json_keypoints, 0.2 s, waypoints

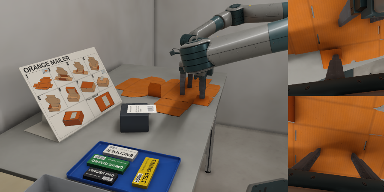R 652 -26 795, 0 0 -100, 6 -100 0, 110. L 531 63 810, 1 -16 -99, 6 -98 16, 0. Base. Camera 152 1242 1292, 48 -79 -37, -86 -52 -1
{"right": {"points": [652.3, -25.7, 914.8, 648.5, 39.1, 794.8, 656.5, -90.4, 794.8]}, "left": {"points": [530.0, 82.3, 928.1, 531.9, 52.8, 811.4, 530.6, 72.5, 808.1]}, "base": [0.0, 0.0, 0.000]}

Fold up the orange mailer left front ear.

{"right": {"points": [654.8, -29.7, 933.9, 650.4, 34.8, 813.8, 658.7, -94.9, 814.1]}, "left": {"points": [528.9, 121.6, 962.3, 531.2, 82.2, 848.5, 530.0, 101.5, 843.5]}, "base": [0.0, -0.1, -0.001]}
